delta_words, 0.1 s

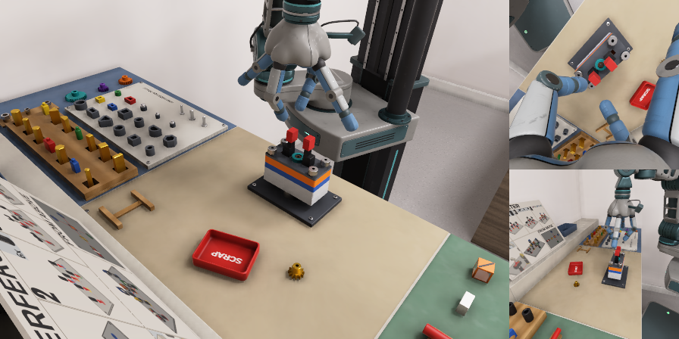R 79 336 647, 0 100 0, -67 0 -74, 33, tips 0 -27 157, 124 0 138, 0 26 157, -124 0 138. Base. Camera 537, 2 60 80, 100 -3 0

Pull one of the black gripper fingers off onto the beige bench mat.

R down 9 away 1 tipaway 0 open 1t500500500i500500501m500501500r500500500 B500500500
